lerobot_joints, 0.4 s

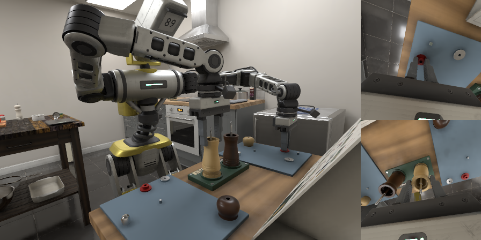R joints 115 11 -111 93 -66 74 73, 419 6 126, 1 1 -100, 2 -100 -1, 46. L joints 98 65 -110 94 -88 77 40, 449 367 28, 0 0 -100, 20 -98 0, 16. Torso joints 383. Base. Camera 792 -356 284, -81 56 -19, 58 81 -5
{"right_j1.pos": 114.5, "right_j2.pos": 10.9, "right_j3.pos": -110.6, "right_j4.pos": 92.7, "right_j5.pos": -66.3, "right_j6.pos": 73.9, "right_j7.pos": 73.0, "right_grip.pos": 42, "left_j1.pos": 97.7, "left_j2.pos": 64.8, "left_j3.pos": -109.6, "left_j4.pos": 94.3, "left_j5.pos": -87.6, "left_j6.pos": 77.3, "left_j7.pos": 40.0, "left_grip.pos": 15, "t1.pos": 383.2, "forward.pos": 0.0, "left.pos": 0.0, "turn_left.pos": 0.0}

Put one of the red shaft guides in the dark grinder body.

{"right_j1.pos": 112.8, "right_j2.pos": 10.6, "right_j3.pos": -111.8, "right_j4.pos": 92.9, "right_j5.pos": -67.9, "right_j6.pos": 72.2, "right_j7.pos": 73.4, "right_grip.pos": 33, "left_j1.pos": 97.6, "left_j2.pos": 64.6, "left_j3.pos": -109.6, "left_j4.pos": 93.9, "left_j5.pos": -87.5, "left_j6.pos": 77.3, "left_j7.pos": 39.8, "left_grip.pos": 10, "t1.pos": 383.1, "forward.pos": 0.0, "left.pos": 0.0, "turn_left.pos": 0.0}
